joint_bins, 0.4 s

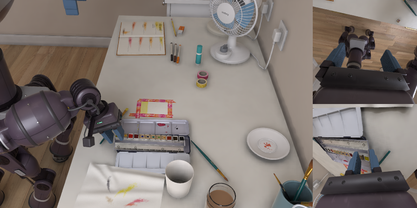R joints 26 51 -10 114 39 -82 119, 607 -348 781, 39 2 -92, -92 -5 -39, 25. L joints 105 35 -59 122 96 -102 110, 457 -42 1054, 0 0 -100, 0 -100 0, 94. Torso joints 155. Camera 767 -985 1485, -4 74 -67, 100 6 0

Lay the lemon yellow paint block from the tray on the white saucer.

131 121 122 131 118 125 135 68 128 128 128 128 128 128 128 255 128
